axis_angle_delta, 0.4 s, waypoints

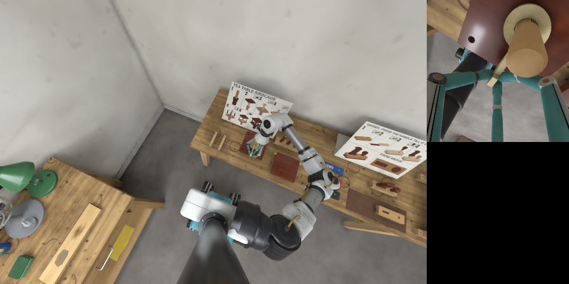R 421 -93 935, -34 5 -94, -2 -100 -5, 5, tips 0 -14 199, 4 3 199, -6 3 198. Base. Camera 30 14 1983, 33 14 -93, 38 -93 0

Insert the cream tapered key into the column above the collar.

position: 0.2 0.0 0.0; rotation: -0.11 -0.97 0.21 0.1; gripper: 0.0; thumb: 0.0 1.1 -0.4; index: -0.6 -1.1 -0.4; middle: 0.4 -0.7 -0.2
base: 0.0 0.0 0.0
